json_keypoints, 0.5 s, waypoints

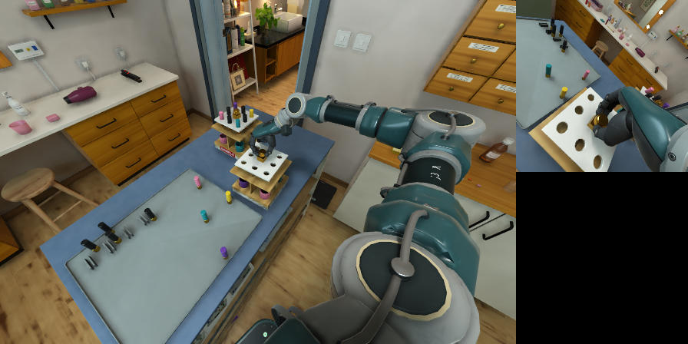R 545 -402 217, -4 6 -100, 84 54 0, 20, tips 14 29 123, 23 62 124, 6 66 124, -10 40 61, -21 40 55. Base. Head -39 48. Camera 157 -58 713, 50 -42 -76, -63 -78 1
{"arm": {"points": [549.9, -409.0, 336.8, 528.4, -412.6, 217.2, 561.7, -391.1, 217.1], "thumb": [14.4, 29.0, 123.5], "index": [23.2, 61.7, 123.5], "middle": [5.9, 65.6, 124.5], "ring": [-9.7, 40.1, 61.2], "little": [-20.9, 39.9, 55.3]}, "base": [0.0, 0.0, 0.000], "head": [-0.683, 0.837]}

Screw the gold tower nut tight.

{"arm": {"points": [550.8, -409.3, 336.2, 533.8, -399.8, 217.1, 558.2, -404.2, 215.9], "thumb": [17.0, 45.1, 118.7], "index": [22.7, 57.7, 122.2], "middle": [5.5, 54.7, 120.8], "ring": [-9.6, 41.0, 56.8], "little": [-21.3, 40.9, 51.4]}, "base": [-0.1, 0.1, 0.000]}
